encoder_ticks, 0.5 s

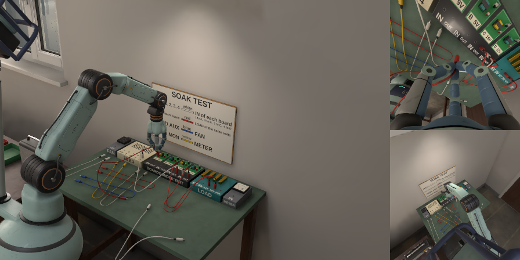R joints 6 29 84 1 59 73, 542 -54 177, 0 0 -100, 19 -98 0, 2, tips 0 -7 146, 9 5 147, -8 4 147. Torso joints 262. Base. Camera -759 -1156 1131, 74 50 -45, 58 -82 3
2112,2383,3000,2059,2714,2881,2,0,-7,146,9,5,147,-8,4,147,262,0,0,2048

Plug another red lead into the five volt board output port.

2111,2526,2858,2056,2706,2671,0,0,-7,146,6,4,146,-6,3,145,262,0,0,2048
